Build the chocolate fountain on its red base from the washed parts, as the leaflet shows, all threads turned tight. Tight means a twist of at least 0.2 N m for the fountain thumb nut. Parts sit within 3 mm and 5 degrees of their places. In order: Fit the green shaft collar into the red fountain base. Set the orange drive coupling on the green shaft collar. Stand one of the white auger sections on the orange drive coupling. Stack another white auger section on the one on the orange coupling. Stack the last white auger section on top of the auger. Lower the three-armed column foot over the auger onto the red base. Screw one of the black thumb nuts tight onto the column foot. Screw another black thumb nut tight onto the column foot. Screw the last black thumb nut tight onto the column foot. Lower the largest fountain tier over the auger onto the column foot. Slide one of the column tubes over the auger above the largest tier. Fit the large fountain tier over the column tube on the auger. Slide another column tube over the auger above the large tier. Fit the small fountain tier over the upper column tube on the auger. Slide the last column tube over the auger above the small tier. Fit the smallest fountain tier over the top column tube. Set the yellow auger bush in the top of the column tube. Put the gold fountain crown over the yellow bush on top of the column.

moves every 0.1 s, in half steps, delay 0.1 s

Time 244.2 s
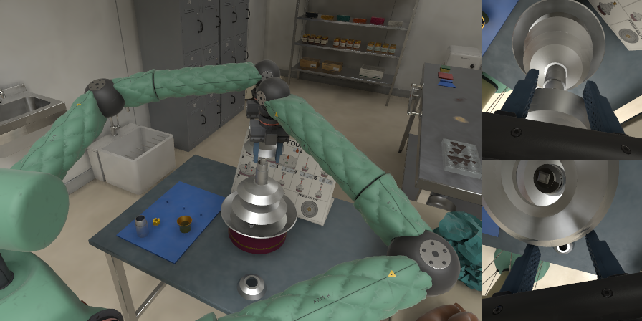C533 R525630452499600509600500505055e587615345 L523630485500600491600500505054e397593477

R496528509 L498528495
R496548509 L499548493e513534510
R497562507 L500562491e512538512
R497566503 L500564489e512540512
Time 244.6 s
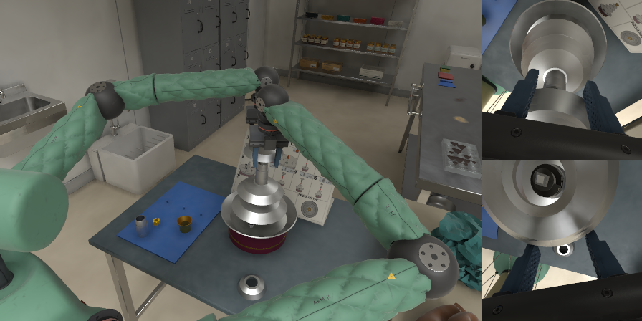C533 R525638452499600509600500505055e588620345 L523639486500600491600500506054e396597479

R496556505 L499554488e513540510
R496538505 L498536490e515532506
R496518505 L498520490
R496506505
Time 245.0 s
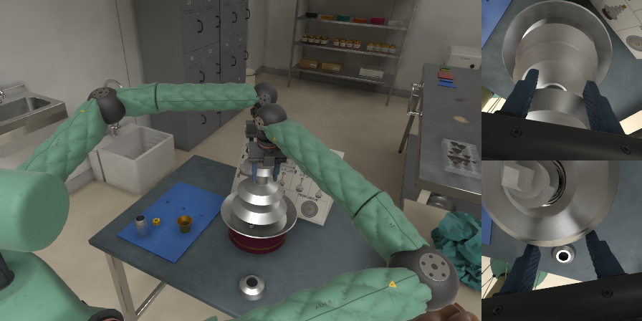C533 R525649452499600509600500505055e589624343 L523650486500600491600500506054e396601481

hold
hold
hold
L500498489
R497500503 L500500489
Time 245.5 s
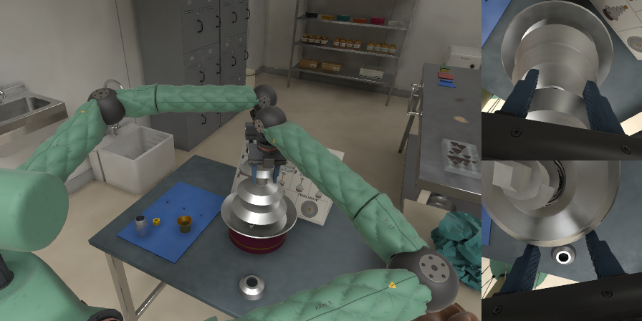C533 R525650452499600509600500505055e589624343 L523650486500600491600500506054e396602481

R497502501 L501502487
R497504503 L500504489
R496506505 L499504488
R496508505 L498506490
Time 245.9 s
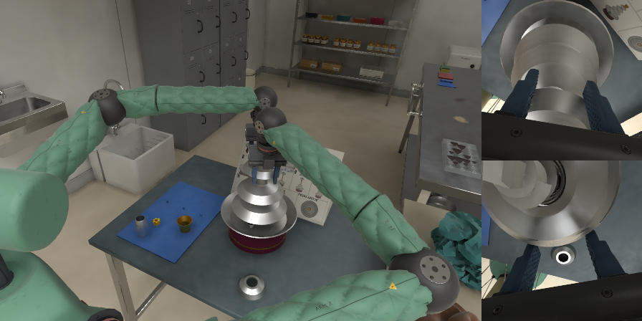C533 R525651452499600509600500505055e589625343 L523651485500600491600500506054e396602481

R497506503 L500506489
R498506504 L500506489
R498508505 L500506489
R496508505 L498506490
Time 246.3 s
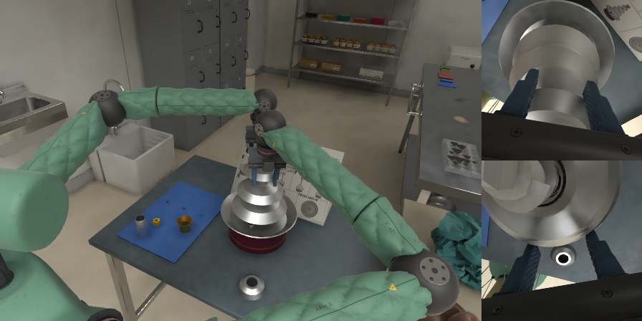C533 R525653452499600509600500505055e589626343 L523654485500600491600500506054e396604482

R496506505 L498506490
R496506505 L499506488
R497508503 L500506489
R498506505 L500504489
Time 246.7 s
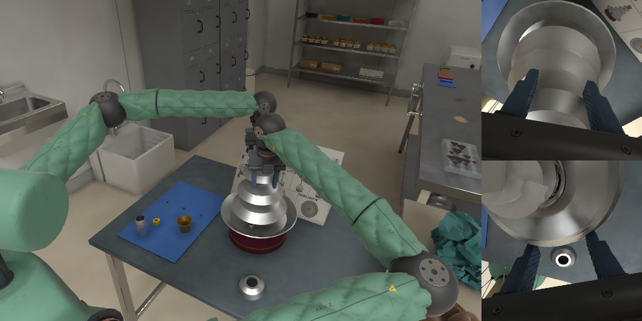C533 R525656452499600509600500505055e590627343 L523656485501600491600500505054e396605482

R498502505 L500502491
hold
hold
R497498488e503502493 L497498507e519510497
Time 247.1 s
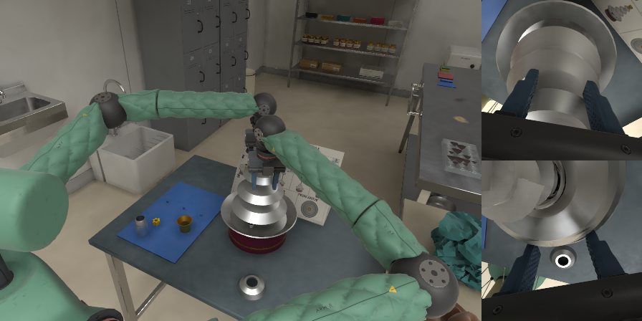C533 R525656452499600509600500505055e590628343 L523657485501600491600500505054e396605482

R497500468 L494498524e513512499
R495512447 L477500532e495516507
R490532432500500500460 L456508531e477518514
R484556421498500499460 L424516528e444518523
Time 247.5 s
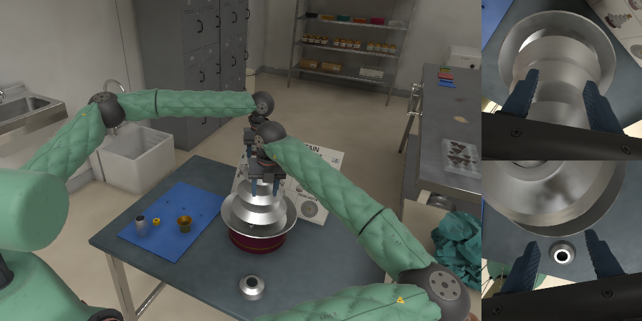C533 R524659444499600510600500505054e591628337 L520658490500599490600500505054e394605483

R480572417496500500460 L400524519503500499510e420518528
R479584414494500499461 L383528512e400520528
R481590419494500499500 L380530500502500501500e398520523
R481594424494500499500 L377532492502500501500e396520518
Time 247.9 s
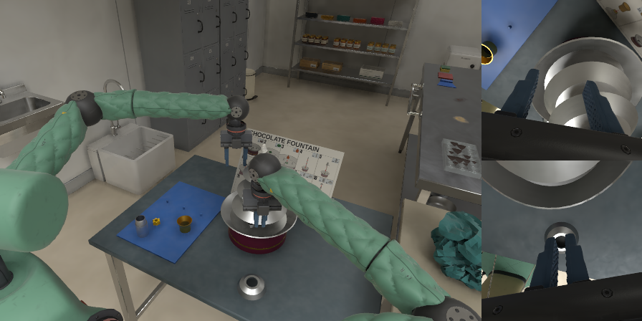C533 R520679424500600507600500505000e595637320 L495664494501600492600499506054e368608490

R483598429494500499500 L377534486504500502500e394520513
R484598443496500500500 L380534480e398522508
R487594455496500500500 L383534473502500501500e401522502
R491582470496500500500 L382536466502500501500e399522497
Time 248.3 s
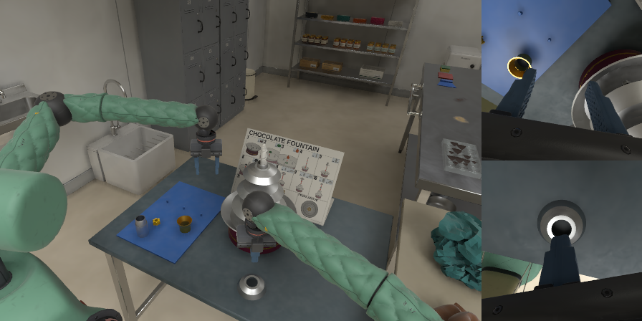C533 R517701410500600503600500505000e596646311 L469673489501600494600499506064e342611491

R494564484 L383536462504500502500e400522493
R496542494 L388534457e406524490
R499526497 L390536452502500501500e406526485
L391538446502500501500e406526481
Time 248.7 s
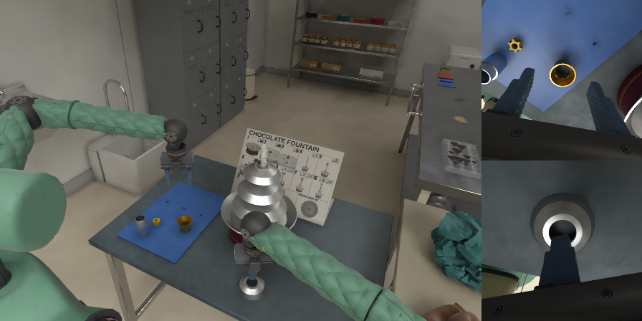C533 R517712408500600502600500505000e596649310 L447680481501600497600499506064e324613489

R498500499 L394536443502500501500e412524477
L402538440502500501500
L414538443
L434536451
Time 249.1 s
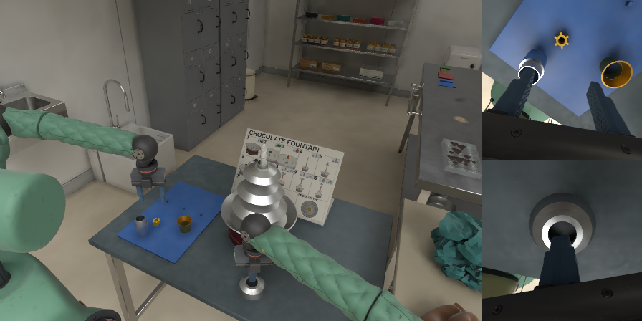C533 R517713408500600502600500505000e596650310 L425689469501600499600499506064e302619483

L453532462501500503500
L475528478
L492520492e503506503
L499510497
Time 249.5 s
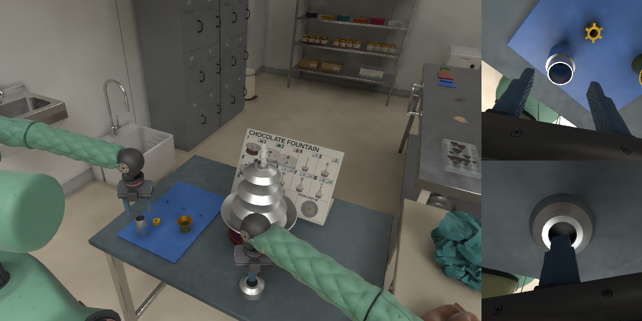C533 R517713408500600502600500505000e596650310 L416697462500600499600500506064e293624480

hold
hold
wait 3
R497496501 L497500501
hold
